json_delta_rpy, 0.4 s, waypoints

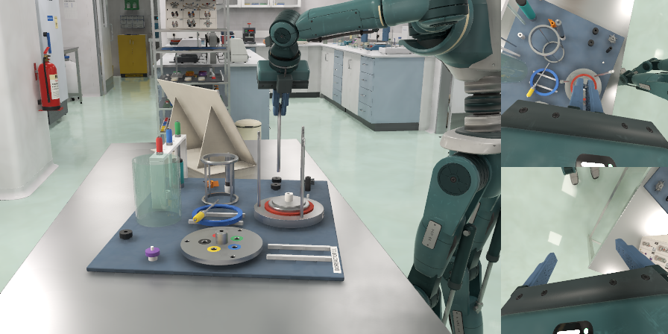R 407 -88 415, 0 0 -100, 0 100 0, 110. L 229 550 273, 37 -29 -88, -63 -78 0, 7. Base. Camera -606 1423 474, 70 -66 -27, -68 -73 0

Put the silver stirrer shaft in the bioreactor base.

{"right": {"position": {"x": 0.5, "y": -0.2, "z": -0.6}}, "left": {"position": {"x": -24.0, "y": -10.4, "z": -38.2}, "rotation": {"roll": -0.2, "pitch": 0.1, "yaw": -8.8}, "grip": 0.00}}
